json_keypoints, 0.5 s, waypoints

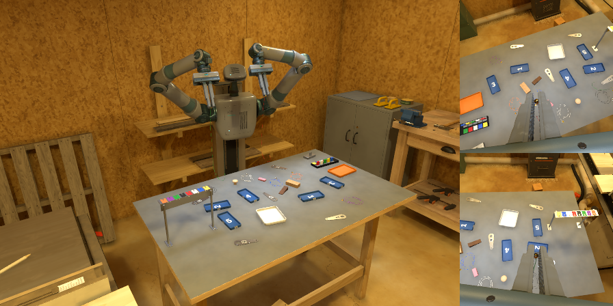R 641 -304 492, 58 0 -82, 1 -100 0, 9. L 521 36 492, 57 0 -82, 1 -100 0, 9. Base. Camera 2176 -665 909, -88 26 -39, 29 96 -3
{"right": {"points": [571.3, -304.1, 590.1, 640.5, -289.5, 492.1, 640.7, -318.3, 492.2]}, "left": {"points": [452.6, 35.6, 590.3, 521.5, 21.6, 491.9, 521.2, 50.3, 491.8]}, "base": [0.0, 0.0, 0.000]}

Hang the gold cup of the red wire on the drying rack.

{"right": {"points": [571.1, -304.2, 590.1, 640.3, -290.9, 492.1, 640.5, -317.1, 492.2]}, "left": {"points": [452.5, 35.5, 590.3, 521.3, 22.8, 492.0, 521.0, 48.9, 491.9]}, "base": [12.9, -161.0, 0.073]}
